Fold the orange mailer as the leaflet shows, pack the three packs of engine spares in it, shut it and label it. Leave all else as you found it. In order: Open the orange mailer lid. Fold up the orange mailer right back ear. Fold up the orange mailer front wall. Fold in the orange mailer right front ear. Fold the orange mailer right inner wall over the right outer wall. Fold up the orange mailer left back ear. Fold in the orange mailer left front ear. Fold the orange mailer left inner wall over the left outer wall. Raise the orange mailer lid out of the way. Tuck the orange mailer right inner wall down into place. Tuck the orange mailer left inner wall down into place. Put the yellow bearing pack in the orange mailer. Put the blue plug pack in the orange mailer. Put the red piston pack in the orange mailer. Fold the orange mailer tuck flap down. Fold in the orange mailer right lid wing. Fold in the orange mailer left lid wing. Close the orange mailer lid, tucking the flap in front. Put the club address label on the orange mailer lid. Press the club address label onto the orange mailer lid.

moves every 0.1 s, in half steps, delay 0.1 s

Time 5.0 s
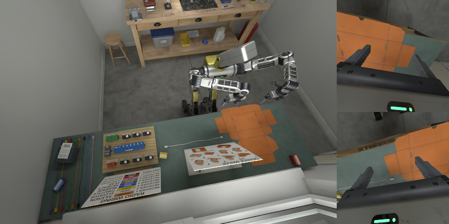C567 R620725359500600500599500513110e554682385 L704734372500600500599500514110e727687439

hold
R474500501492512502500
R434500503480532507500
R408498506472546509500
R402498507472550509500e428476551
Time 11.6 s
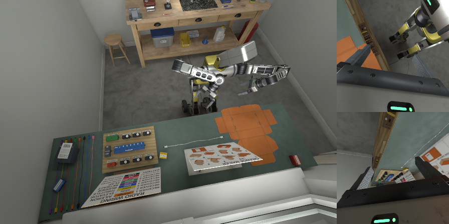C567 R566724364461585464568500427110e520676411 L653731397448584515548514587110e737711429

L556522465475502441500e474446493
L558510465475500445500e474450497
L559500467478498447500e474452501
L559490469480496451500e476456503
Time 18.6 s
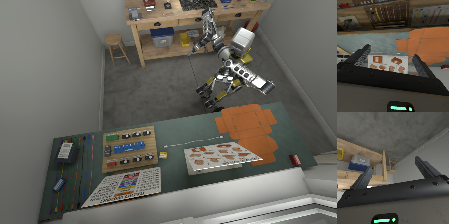C567 R556724501455585528448500414110e589676558 L606724390490585448598500480110e664683370

B500500520
B500500528
B500500535
R500500498 L502500498 B500500542
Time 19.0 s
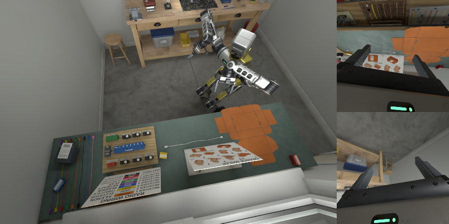C567 R555724494453585524454500411110e585676554 L612724387493585447599500487110e671683371

B500500549
B500500556
B500500561
B500500566
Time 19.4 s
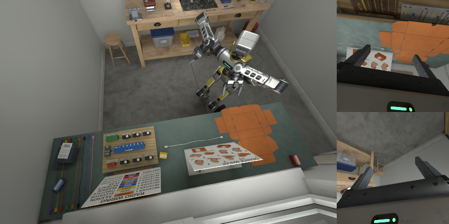C567 R555724477450585517469500405110e575676541 L628724380502585447600500503110e687683373

B500500571
R500500498 B500500574
B500500577
B500500580
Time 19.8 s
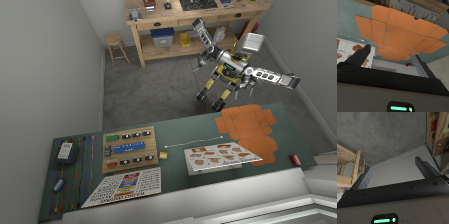C567 R558724453447585505490500400110e565676521 L651724375513585448597500525110e710683381

L502500500 B500500582
B500500582
B500500582
B500500581
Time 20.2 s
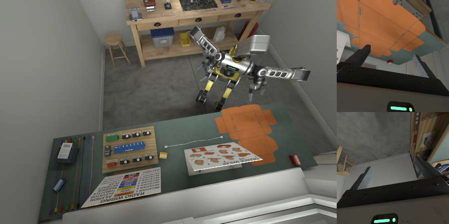C567 R569724428448585492515500401110e558676496 L678724375526585453588500548110e734683395

B500500579
B500500577
B500500574
B500500571
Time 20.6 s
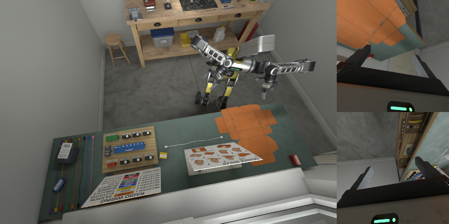C567 R585724407451585480539500408110e558676470 L703724382536585461574500568110e752683415

L498500500 B500500566
B500500561
B500500555
B500500549
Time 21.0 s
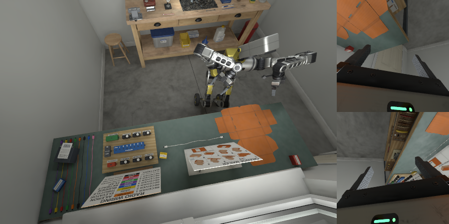C567 R601724393456585471556500417110e563676449 L722724392543585469559500581110e764683435

R498500502 B500500542
B500500535
B500500527
B500500520
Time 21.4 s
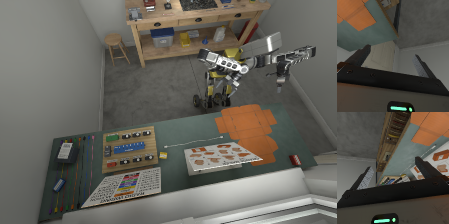C567 R612724387460585465566500425110e568676436 L733724400546585474549500587110e769683449

L498500498 B500500512
R498500500
hold
hold
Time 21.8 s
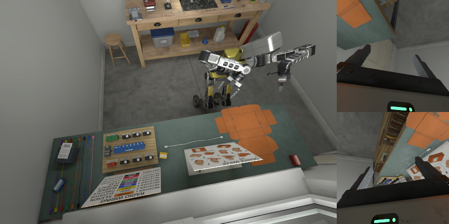C567 R615724385461585464568500427110e569676432 L735724402547585476546500589110e770683453

hold
R504504494500502496460 L498504492500498504460
R520526459503512480460 L478526457497488518460
R538552422506520464460e505540434 L458550418494476534460
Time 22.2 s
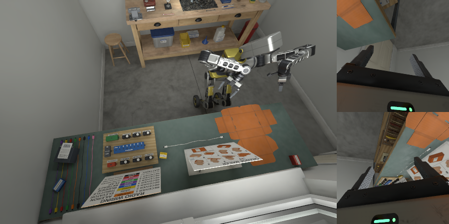C567 R615725384463586465567498426089e569676432 L734725400545586476545502590080e770683452

R546564404506526456460 L451562396492472544460
R546562404506526454460 L449562394492472546460
R550558406504526454464 L449560396492472544470e481530439
R549560402504526454500 L447560392492470544500e479534443
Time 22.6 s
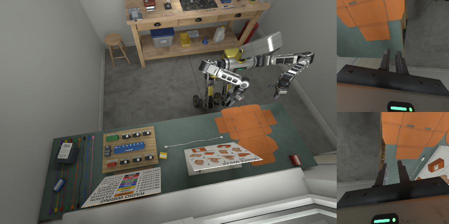C567 R625738364487596475548484414010e571685418 L723738378521596479522517596001e767688439

R549560402506526454500 L449558392490470547500e481542445
R550560404506526454500 L451558394490472545500
R542564414502522462500 L458564406492476538500
R531572429501516472500 L468574419493482530500
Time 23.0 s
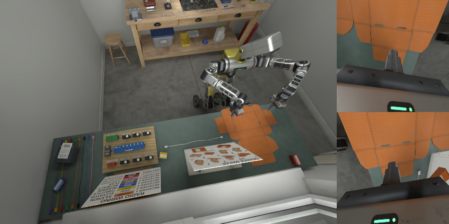C567 R635751343515597479523476406000e575696406 L712751356494597475494524597000e762697427

R522580447499508484500 L485582439495490516500
R512580463e519534475 L498582460496496506500
R503550482 L501554480
R502514496
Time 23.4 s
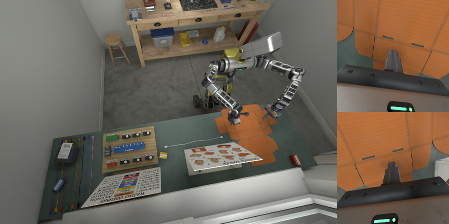C567 R639768332523595479516475405000e579706399 L710768344485595472484525595000e759708419

hold
R500500500
hold
R500504500 L500504500
R500508500 L500510500
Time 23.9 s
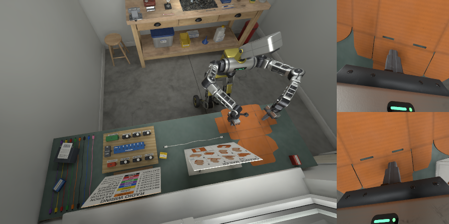C567 R639769332523595478516474405000e580707398 L710769344485595472484526595000e759709418

R500512500 L500514500
R500512500 L500512500
R500512502 L500510502
R500512502 L500514502
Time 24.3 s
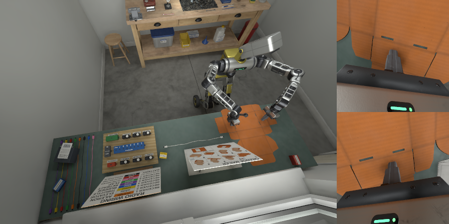C567 R639771332523595478516474405000e580707398 L710771344485595472484526595000e759710418

R500500500500500500500 L500500500500500500500
hold
R500500500
hold
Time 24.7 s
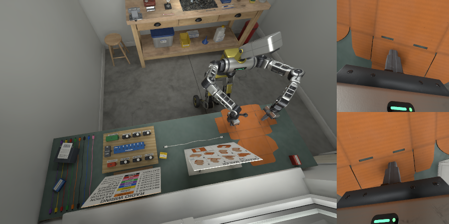C567 R639771332523595477516473405000e579708398 L710771344485595471484527595000e760710418

L500502500
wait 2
R500504500502500500500 L500506500502500500500
R500508502 L500510500
R505510518 L505512518
R514510541 L514512541
R523508559 L523512561
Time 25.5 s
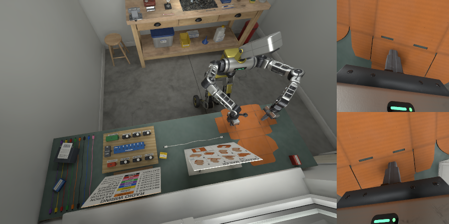C567 R639771333523595477515474405000e579707398 L710771345485595471484527595000e760710418

R525510565 L525512567
R525510565 L525512567
R523510567 L523512565
R521510561 L523512561
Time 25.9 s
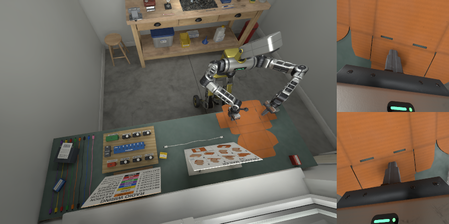C567 R644771346523595477515473405000e576704402 L714771357485594470484527595000e770709427

R518510553e500482508 L518512553e528496537
R514510537e504486506 L514512539
Re502498500
hold
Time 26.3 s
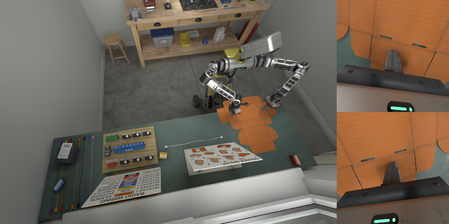C567 R647771356523595477515473405000e575700404 L718771367485594470484527595000e776708435

R502508504
hold
R511490518502498498500 L506494496502498506500
R526462537500496494500 L513470481501496518500
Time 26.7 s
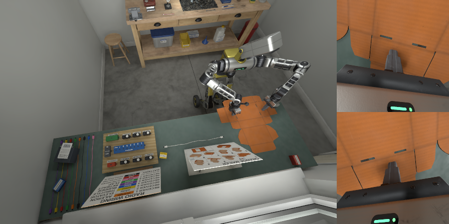C567 R648771357523595477515474405000e575700404 L718771368485595471484526595000e776708435

R543456558497496488500 L522462459498492534500
R556474580495496484500 L529474443496490548500
R562494589495494482500e507476512 L535488432495488556500
R566498591495494482500 L537490428493488558500
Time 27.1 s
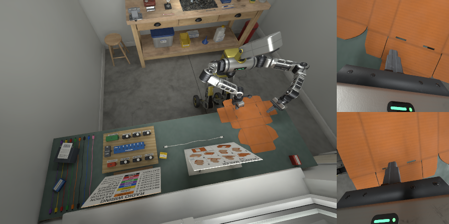C567 R658764371533591476516470406000e574697407 L723765358461586468471521593000e780713438

R558506583495494484500 L537488428493488558500
R547520570497496486500 L539488428493486558500
R532534545500498490500 L539490430493486556500
R515542517 L537492432495488554500
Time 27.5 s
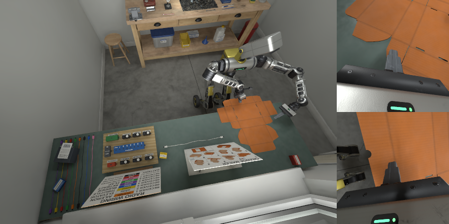C567 R670767388543586474516465408000e578692407 L732762342431560459455509589000e782726437

R502544500500500498500 L523508431496492540500
R500540496 L505530430497496518500
R500528496 L483532441
L466516458
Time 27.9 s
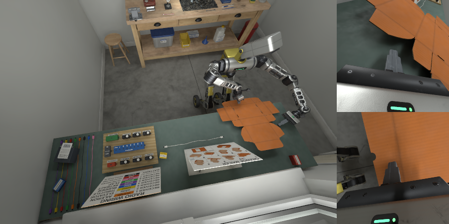C567 R671776388545586474515464408000e582695403 L735766328421541455450500587000e774737426

L457502470
L453498472
R500476496e497482512 L467500478
R500434494e487464529 L486500491
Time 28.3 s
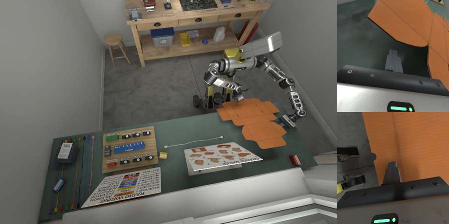C567 R671776388544586475515465408000e582696402 L726767321421541454450500587000e765738419

R507426468490500500500e493468526
R515452427474502501500e514482507
R521478401464504500500e532494491
R523492395462504500500e537502480
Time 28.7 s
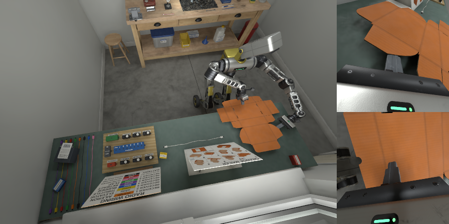C567 R673763377544582463514453413000e582690407 L725767320421541454450500587000e764739418

R518510419468502499500
R508532458480502501500
R501544486488502501500
R500548496490502498500
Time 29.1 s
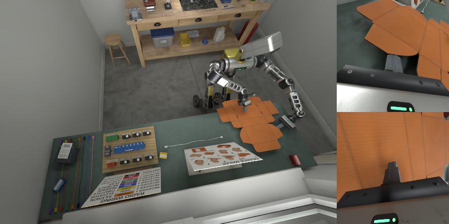C567 R676767363543573447513437423000e588693402 L725767320421541454450500586000e764738418

R500536500 L484494499
R500524502 L458488494
L452466506500506500500
L465436528502516500500e510460506
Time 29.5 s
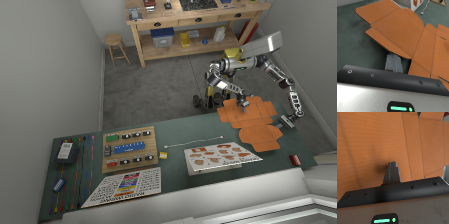C567 R676771362543570443512433427000e589698399 L721765320422542454449500586000e764738417

L476420553502530498500
L477424569502540498500
L476438583502544498500
L476452595502546500500
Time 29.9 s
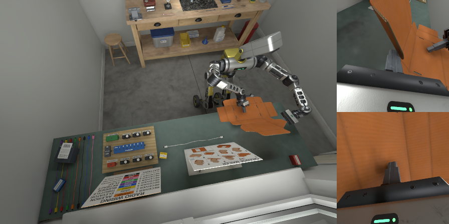C567 R676771362543570443512433427000e589698399 L717749332415544472469500595000e766729419

L477468601502538500500
L477482599500522502500
L481490575500512502500
L488494537
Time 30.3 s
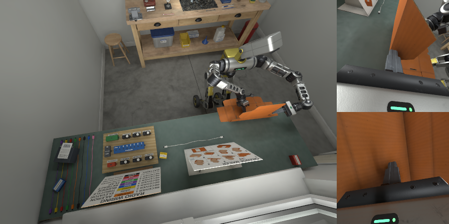C567 R676771363543570443512433427000e589698399 L714744352411544490489501599000e774727427

hold
R500522500504500502500
hold
hold
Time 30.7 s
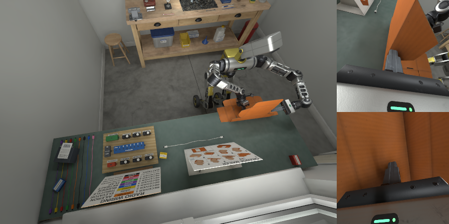C567 R676770363543570443512433427000e589698399 L714744354411544491490500600000e777727430

L497498470500498502500e481490479
L504504422500492502500
L507518396500480502500
L507534396500466502500
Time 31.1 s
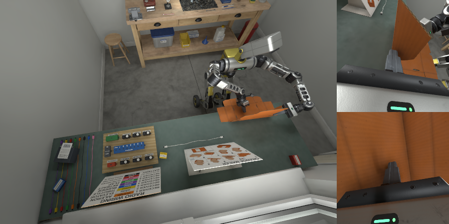C567 R676771363543570442512433427000e589698399 L716744344411544487486500599000e772726424

L508548410500462502500
L507552428500464502500
L524546457500472502500
L548534492500480500540
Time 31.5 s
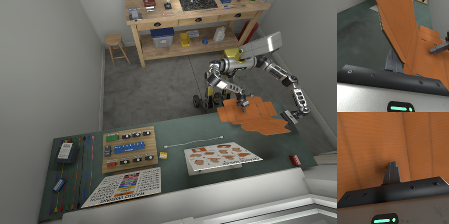C567 R676771363543570442512433427000e589698399 L718753327417542465461500592000e765730418

L555518525502490494540
L543502554505500486540
R492500494510500504500e500480510 L510486578509510474500
R477466485518500505500e489452533 L476474593512518463500
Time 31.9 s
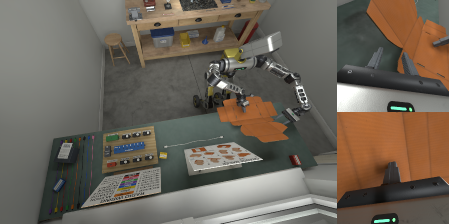C567 R676771363543570443513433427000e589698399 L727755335422549462457501590050e774731426

R459448472526502507500e468464534 L454470592514520459500
R448452464532502507500e451510512 L452476582514518461500
R442468459536502508500e454542494 L453486572514518463500
R432472453543500512500e471542489 L437506557512516465500e475452487
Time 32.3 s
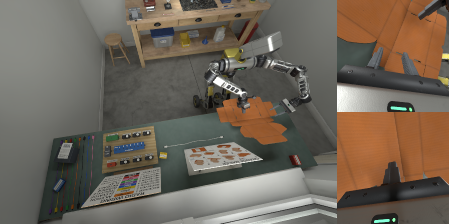C567 R666761356538583458514451414000e582694404 L718750354436573477470503595050e778718434

R424466449549500514500 L412528544511514469500e460460468
R426468451551500514500 L407546526509512476500e450472454
R434472455549500512500 L416554510507510482500
R446482452539500510540 L428556503507508484500
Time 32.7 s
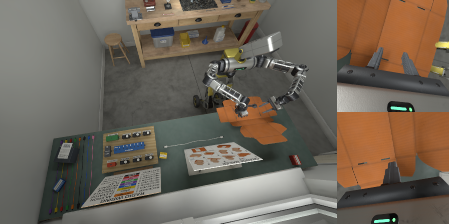C567 R650754345529595491517486402000e581701401 L700757362451587489480501598050e771709428

R463504442522500507540 L440560503505506488500
R477520441508502504540 L458560502502504492500
R490516466502502502530 L482558501
R496504490 L496544500500502500500
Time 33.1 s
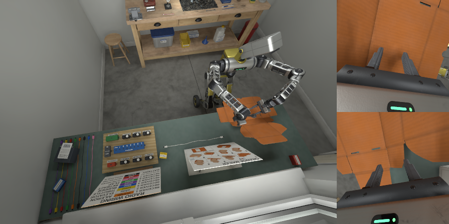C567 R643756334526596506517502401068e592707394 L689769362459591494484500599050e761710419

L500526502
R500502496498500500500
hold
hold
